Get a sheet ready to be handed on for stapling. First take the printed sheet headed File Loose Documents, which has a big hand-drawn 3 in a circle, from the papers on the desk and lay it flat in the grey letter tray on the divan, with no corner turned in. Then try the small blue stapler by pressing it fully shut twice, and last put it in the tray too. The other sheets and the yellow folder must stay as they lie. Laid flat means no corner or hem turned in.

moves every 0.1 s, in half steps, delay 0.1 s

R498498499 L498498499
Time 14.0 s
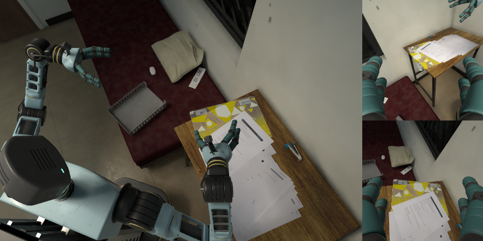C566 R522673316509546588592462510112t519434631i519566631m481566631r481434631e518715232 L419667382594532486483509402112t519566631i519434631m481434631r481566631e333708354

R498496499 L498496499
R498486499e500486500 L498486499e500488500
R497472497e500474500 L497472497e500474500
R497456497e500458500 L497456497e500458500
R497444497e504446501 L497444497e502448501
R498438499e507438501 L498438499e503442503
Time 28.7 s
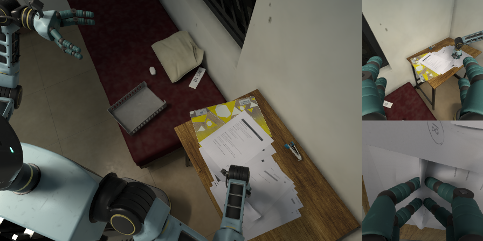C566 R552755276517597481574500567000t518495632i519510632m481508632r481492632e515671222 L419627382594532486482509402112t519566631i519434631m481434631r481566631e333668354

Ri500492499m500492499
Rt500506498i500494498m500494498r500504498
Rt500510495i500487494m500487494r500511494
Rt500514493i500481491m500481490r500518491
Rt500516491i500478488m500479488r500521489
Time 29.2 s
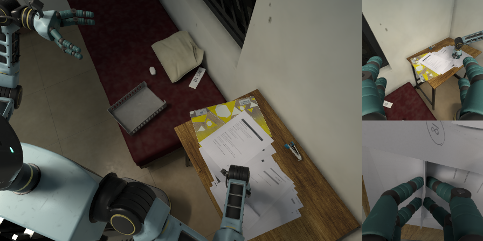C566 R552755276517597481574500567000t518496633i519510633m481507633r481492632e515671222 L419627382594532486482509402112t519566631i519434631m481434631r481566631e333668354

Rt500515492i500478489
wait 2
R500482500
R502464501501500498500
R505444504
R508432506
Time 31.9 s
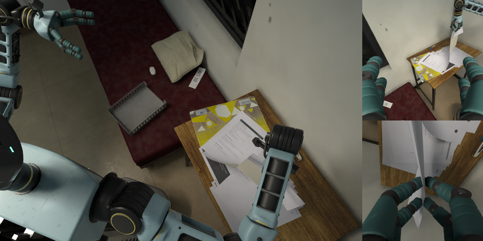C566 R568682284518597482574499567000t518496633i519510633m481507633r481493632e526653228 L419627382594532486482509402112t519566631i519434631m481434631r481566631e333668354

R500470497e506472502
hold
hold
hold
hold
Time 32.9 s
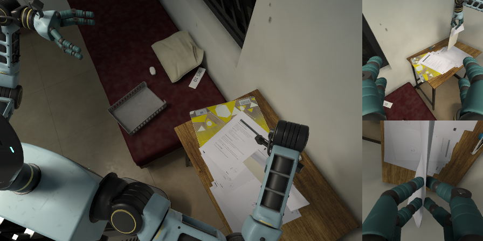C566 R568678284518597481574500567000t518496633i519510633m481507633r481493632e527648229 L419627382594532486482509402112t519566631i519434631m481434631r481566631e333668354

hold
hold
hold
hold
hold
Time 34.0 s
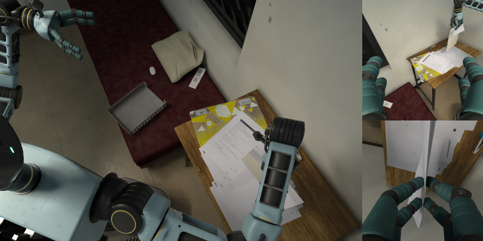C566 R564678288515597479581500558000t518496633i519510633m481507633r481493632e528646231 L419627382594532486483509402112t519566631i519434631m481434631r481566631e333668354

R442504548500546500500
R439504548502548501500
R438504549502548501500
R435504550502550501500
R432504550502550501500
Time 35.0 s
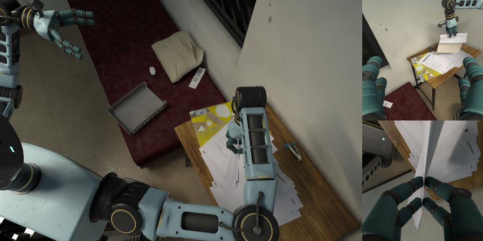C566 R536681310499596474600499492000t519496633i519510633m481507633r481493632e532631248 L419627382594532486483509402112t519566631i519434631m481434631r481566631e333668354

R423504548502550501500 L512538463497492516500t500496500i500505500m500505500r500495500
R422504549502550501500 L522562443497486526500t500495501i500508502m500508502r500492502
R420504548503550500500 L529578428497482531500t500489503i500518504m500518504r500482504
R419506550503550500500 L534590416496480536500t500497499i500502499m500502499r500498499
R419506550503550500500m500479489 L537598413493478539500
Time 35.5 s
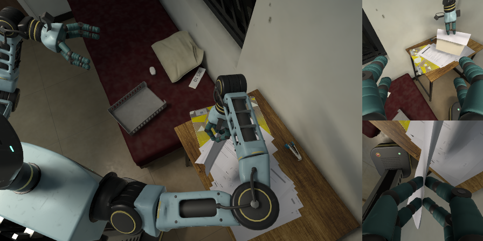C566 R520682320490597476590499457000t519496633i519510633m481507633r481493632e531624258 L423639372588546494490505401094t519557634i519447634m481447634r481553634e329670351

R419506550503550503500 L538600412492478540500t500502498
R418506548503550503500 L539602410494478542500t500498499i500504498m500504498r500496498e528502510
R418506548503550503500 L539600410495478540500t500496500i500502499m500502499r500498499e545504515
R419506547502548501500 L538598412495478540500t500490499i500508499m500508499r500492499e561506517
R419504547502548501500e479470547 L534590416495480537500t500494501i500507501m500507501r500493501
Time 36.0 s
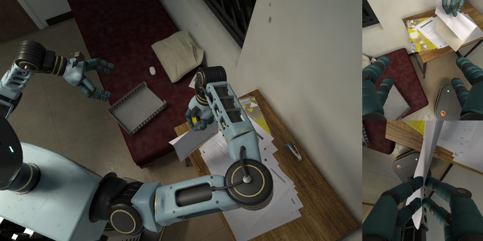C566 R503684331482597482569499428000t519496633i519510633m481507633r481493632e529618268 L432661354571570505506500400092t519554631i519446631m481446631r481554631e334671353

R420504545502550501500 L530580424496482533500t500488501i500519501m500519501r500481501
R420504545503550503500 L526568438495486527500t500496500i500505500m500505500r500495500
R423504542504550501500 L520554451498488521500t500493500i500509500m500509500r500491500
R427504538503544500500 L510532469t500501499i500496499m500496499r500504499
R435504534502540501500 L503514484499498507500
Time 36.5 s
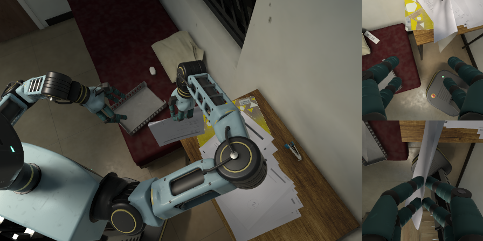C566 R487685341477597489540499408000t520496632i519510633m481507633r481493632e523612278 L438677341554584510519500402068t519543632i519459632m481459632r481541632e348672355

R444502529502534501500 L498504493499500502500
R455502522502528501500
R470500514 Lt500501500
R485500506502508501500
hold
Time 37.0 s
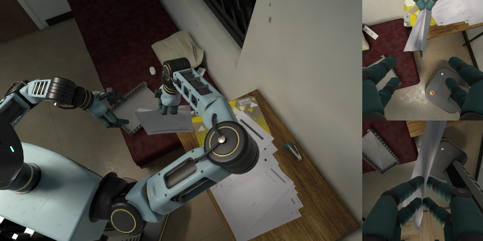C566 R477686347475597494520499402000t520496632i519510633m481507633r481493632e520610283 L438678340552585510519500402074t519545631i519455631m481455631r481545631e348672355

hold
hold
hold
hold
L497498497
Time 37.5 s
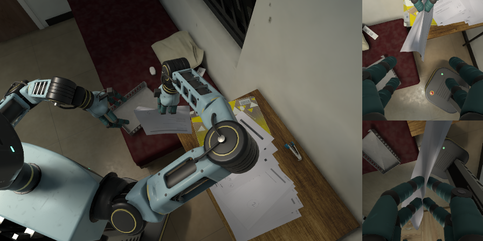C566 R477686347475597495519500402000t520496632i519510633m481507633r481493632e520610283 L438678340552585510519500402074t519546631i519455631m481455631r481545631e348672355

L497498497
hold
hold
hold
hold
hold
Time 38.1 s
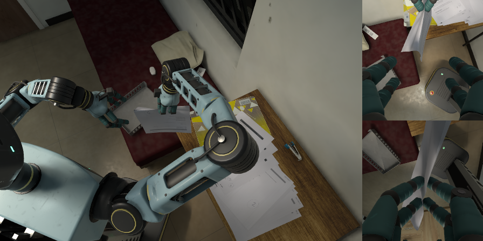C566 R477686347475597495520500402000t520496632i519510633m481507633r481493632e520610283 L438678340552585510519500402074t519546631i519455631m481455631r481545631e348672355

hold
hold
hold
hold
hold
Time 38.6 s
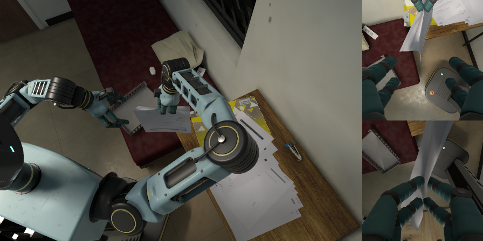C566 R477686347475597495520500402000t520496632i519510633m481507633r481493632e520610283 L438678340552585510519500402074t519546631i519455631m481455631r481545631e348672355

hold
hold
hold
hold
hold
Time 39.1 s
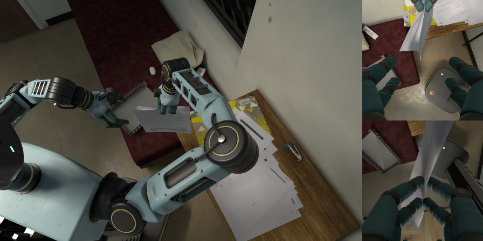C566 R477686347475597495520500402000t520496632i519510633m481507633r481493632e520610283 L438678340552585510519500402074t519546631i519455631m481455631r481545631e348672355

hold
hold
hold
hold
hold
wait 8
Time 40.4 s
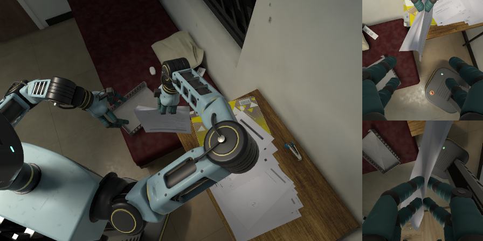C566 R477686347475597495520500402000t519496632i519510633m481507633r481493632e520610283 L438678340552585510519500402074t519546631i519455631m481455631r481545631e348672355

hold
hold
hold
hold
hold
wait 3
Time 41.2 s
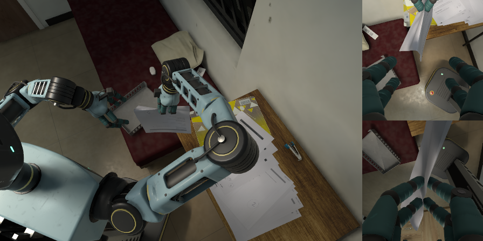C566 R477686347475597495520500402000t519496632i519510633m481507633r481493632e520610283 L438678340552585510519500402074t519546631i519455631m481455631r481545631e348672355

hold
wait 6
L516506503t500501500i500498500m500498500r500502500
L536514510t500503500i500497500m500497500r500503500
L558524518i500497500m500497500r500503500
L570532520
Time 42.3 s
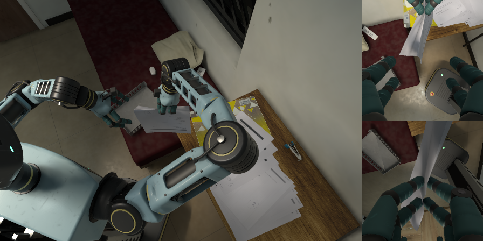C566 R476686347475597495520500402000t519496632i519510633m481507633r481493632e520610283 L443680341552585510519500402079t519548631i519453631m481453631r481547631e352672355

L570536520500500500500
L562538516t500499500i500501500m500501500r500499500
L546536510i500501500m500501500r500500499
L532534506r500499500
L520528504
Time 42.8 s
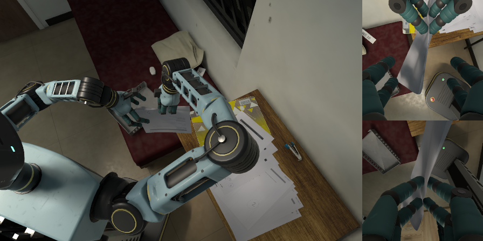C566 R477686347475597495520500402000t519496632i519510633m481507633r481493632e520610283 L455688345551585510519500402079t519548631i519453631m481453631r481547631e359673354

L514522502
hold
L503506500
hold
L498500499
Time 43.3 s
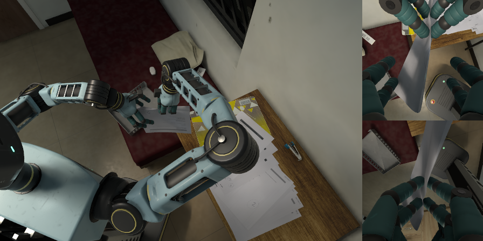C566 R477686347475597495520500402000t519496632i519510633m481507633r481493632e520610283 L458691345552585510519500402078t519547631i519453631m481453631r481547631e360674354

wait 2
Lt500488500i500511500m500511500r500488500
Li500512500m500512500
Lt500488500i500511500m500511500r500489500
Lt500488500i500511500m500511500r500488500
Lt500489500i500512500m500512500r500489500
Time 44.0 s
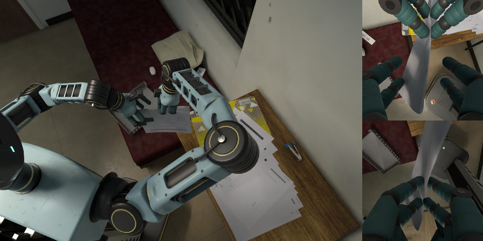C566 R477686347475597495520500402000t519496632i519510633m481507633r481493632e520610283 L458691345552585510519500402052t519533631i519465631m481465631r481534631e360674354

Lt500496499i500506499m500506499r500494499
Lt500497500i500504500m500504500r500496500
Lt500496499i500505499m500505499r500494499
Lt500490498i500513497m500513497r500487497
Lt500498499i500504499m500504499r500496499
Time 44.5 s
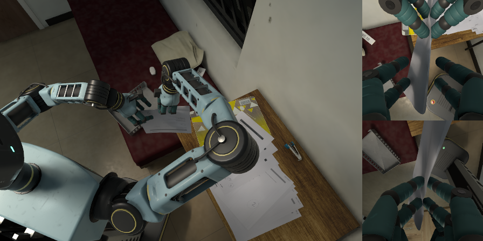C566 R477686347475597495520500402000t519496632i519510633m481507633r481493632e520610283 L458691345552585510519500402031t519523630i519476630m481476630r481523630e360674354

Lt500495499i500508498m500508498r500492498
Lt500498502i500501502m500501502r500499502
Lt500498502
Lt500498502i500502502m500502502r500499502
Lt500495500i500504500m500504500r500496500
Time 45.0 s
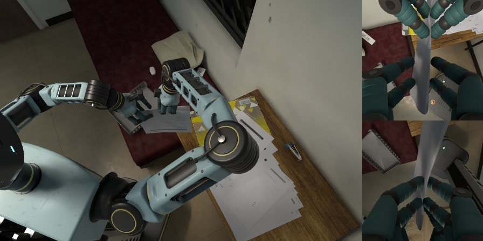C566 R477686347475597495520500402000t519496632i519510633m481507633r481493632e520610283 L458691345552585510519500402023t519519631i519481631m481481631r481519631e360674354

Lt500494500i500505500m500505500r500495500
Lt500494500i500505500m500505500r500495500
Lt500494500i500505500m500505500r500495500
Lt500494500i500505500m500505500r500495500
Lt500494500i500505500m500505500r500495500
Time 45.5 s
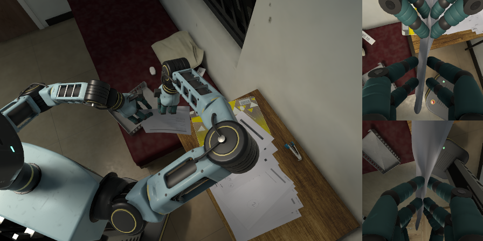C566 R477686347475597495520500402000t519496632i519510633m481507633r481493632e520610283 L458691345552585510519500402008t519511632i519487631m481487631r481512631e360674354

Lt500494500i500505500m500505500r500495500
Lt500494500i500505500m500505500r500495500
Lt500494500i500505500m500505500r500495500
Lt500494499i500506500m500506500r500495500
Lt500497498i500505499m500507499r500493499
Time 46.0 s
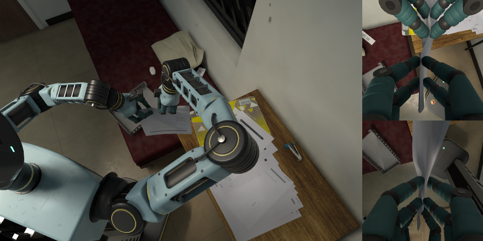C566 R477686347475597495520500402000t519496632i519510633m481507633r481493632e520610283 L458691345552585510519500402000t519505633i519490633m481491632r481508632e360674354

Lt500497498i500503498m500508499r500492499
Lt500490496i500511495m500511495r500490495
Lt500485493i500518491m500518490r500483490
Lt500482491i500524487m500524486r500477486
hold
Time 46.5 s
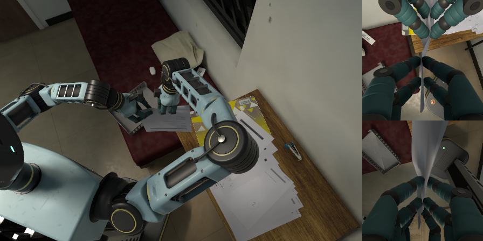C566 R477686347475597495519500402000t519496632i519510633m481507633r481493632e520610283 L458691345552585510519500402000t519505632i519490632m481492633r481508633e360674354

Lm500523487
hold
hold
hold
hold
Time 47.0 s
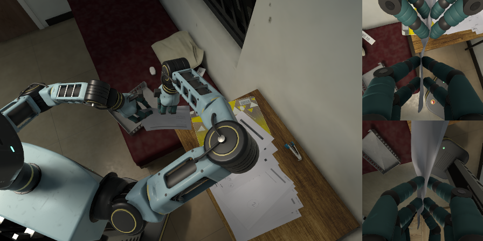C566 R477686347475597495519500402000t519496632i519510633m481507633r481493632e520610283 L458691345552585510519500402000t518504632i519490632m481492633r481508633e360674354

hold
hold
hold
hold
hold
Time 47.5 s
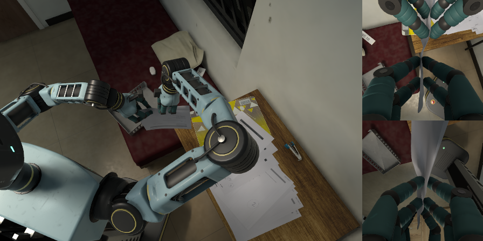C566 R477686347475597495519500402000t519496632i519510633m481507633r481493632e520610283 L458691345552585510519500402000t518504632i519490632m481492633r481508632e360674354

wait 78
Rt499512494i500482491m500483491r500517492
Rt499498497i500495495m500497495r500503496
Rt499488499i500510498m500513498r500487499
Rt499484499i500516499m500518499r500482499
Rt500480500i500517500m500519500r500481500
Rt500487500i500510500m500511500r500489500
Rt500494500i500504500r500496500
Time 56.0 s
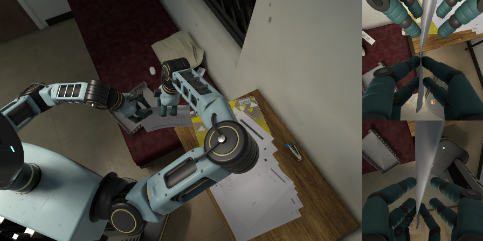C566 R477686347475597495520500402030t519478631i519524631m481523631r481476631e520610283 L458691345552585510519500402000t518504632i519490632m481492633r481508632e360674354

Rm500501500
hold
hold
R512480502t500499500
R530460504501500498500t500498500i500502500m500502500r500498500
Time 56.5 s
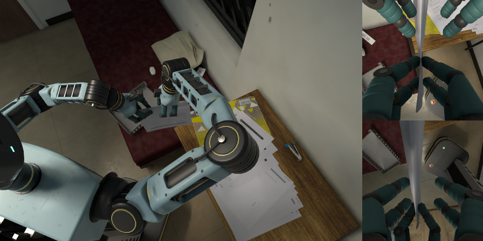C566 R477686347475597495520500402035t519475631i519526631m481526631r481474631e520610282 L458691345552585510519500402000t518504632i519490632m481492633r481508632e360674354

R556444508504498495500
R579444509506494492500t500496500i500504500m500504500r500496500e512500473 L497500500500498500500
R602456510510490485500t500497500e516506472 L495502506501492498500
R617472510512486479500t500496500i500505500m500504500r500495500 L491506516501482496500e492512494
R627484510515484476500t500497500 L487510528501472493500
